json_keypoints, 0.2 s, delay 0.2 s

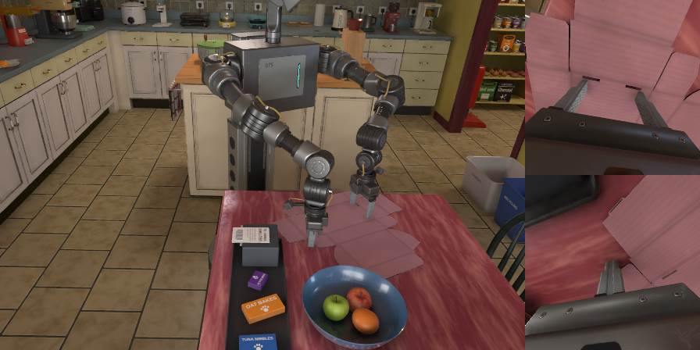R 643 -180 12, 0 0 -100, -84 54 0, 0. L 561 107 15, 0 0 -100, 100 -5 0, 86. Base. Camera 1457 -845 832, -76 44 -48, 49 87 3
{"right": {"points": [643.4, -179.7, 132.0, 651.8, -185.1, 12.0, 635.0, -174.2, 12.0]}, "left": {"points": [561.0, 106.1, 134.8, 613.9, 104.0, 14.9, 508.2, 109.3, 14.8]}, "base": [0.0, 0.0, 0.000]}

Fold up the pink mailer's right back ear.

{"right": {"points": [644.6, -175.4, 136.9, 653.0, -180.6, 16.9, 636.2, -169.7, 16.9]}, "left": {"points": [559.7, 105.5, 126.9, 612.5, 103.1, 6.8, 506.3, 108.5, 7.0]}}
